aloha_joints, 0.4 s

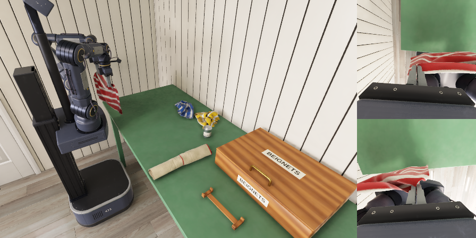R joints -41 2 10 114 -13 80 55, 245 -59 300, 0 0 -100, 1 -100 0, 2. L joints -28 -21 -8 121 -21 87 24, 242 237 300, 0 0 -100, 0 -100 0, 2. Torso joints 508. Base. Camera 19 -1288 794, 43 72 -55, 85 -52 -1
[-0.491, -0.358, -0.131, 2.107, -0.372, 1.523, 0.418, 0.02, -0.718, 0.034, 0.166, 1.996, -0.225, 1.395, 0.951, 0.02, 0.508, 0.000, 0.000, 0.000]

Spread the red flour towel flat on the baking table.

[-0.480, -0.330, -0.157, 2.142, -0.383, 1.453, 0.409, 0.00, -0.703, 0.055, 0.155, 2.030, -0.237, 1.337, 0.942, 0.00, 0.508, 0.000, 0.000, 0.000]
